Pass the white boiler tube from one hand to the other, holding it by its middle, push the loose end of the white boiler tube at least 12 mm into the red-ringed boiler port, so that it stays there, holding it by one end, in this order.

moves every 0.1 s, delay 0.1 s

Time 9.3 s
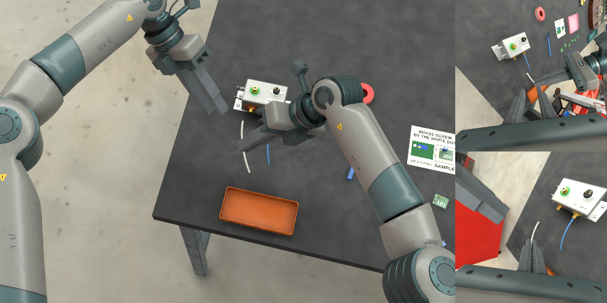C567 R507761364439579501579561513003e576713282 L495747377550576459568436464031e414687333

R498489505494517512500 L522515497495479497500
R499491504496513509500 L519514496496483498500
R499493502497509507500 L514510496497488498500
L508505496499493499500
L504502497
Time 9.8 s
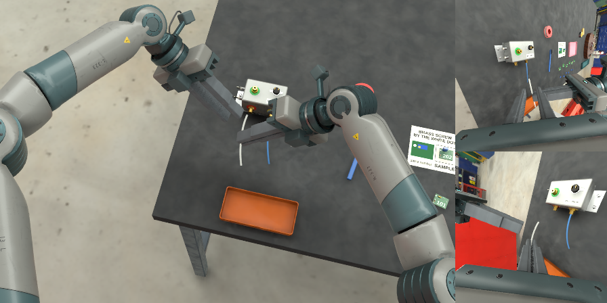C567 R506758366429570510569572492002e582718279 L503752377562572469572432487027e407690332

R500498499500501501500
hold
hold
hold
L502502497500500500496
L505505496500500500490
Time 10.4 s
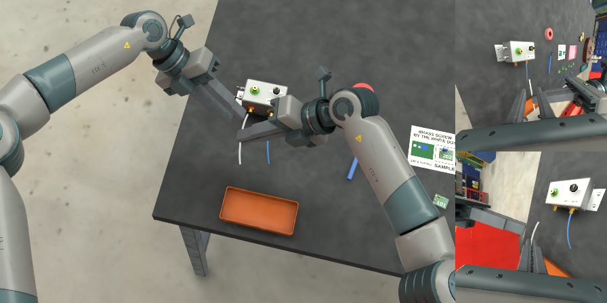C567 R506757367428568511567573490002e582719279 L504753377563572471572432490027e406690332

L510510494
L513513493500500500497
L513513493
L511510494
hold
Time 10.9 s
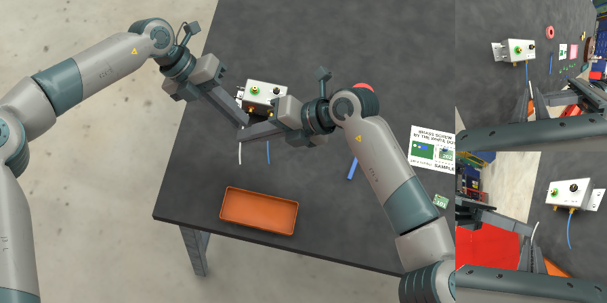C567 R506757367428568511567573490002e582719279 L507757375563572470572432490014e408692332

hold
L501500498
L501500498500500500486
hold
hold
